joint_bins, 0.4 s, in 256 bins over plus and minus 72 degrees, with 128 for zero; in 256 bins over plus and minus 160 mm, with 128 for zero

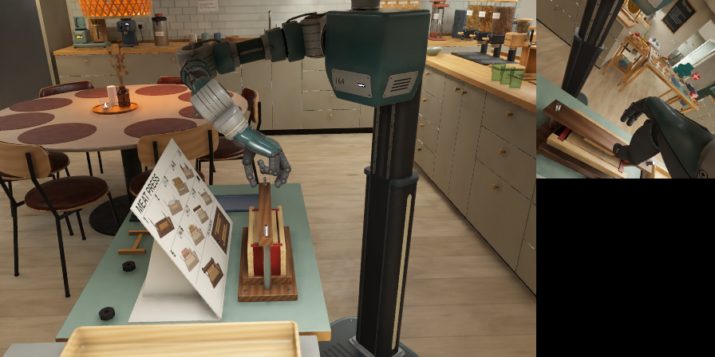R joints 79 30 -92 102 117 -74 -81, 378 30 213, -1 4 -100, -83 56 3, 40, tips 15 19 125, 23 75 126, 6 75 125, -10 40 66, -21 39 59. Torso joints 809. Base. Camera 913 835 622, -52 -77 -38, -82 57 -2

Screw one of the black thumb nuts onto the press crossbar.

128 128 128 127 128 128 128 108 128 128 128 128 128 128 128 128 128 128 128 128 128 128 128 128 133 130 132
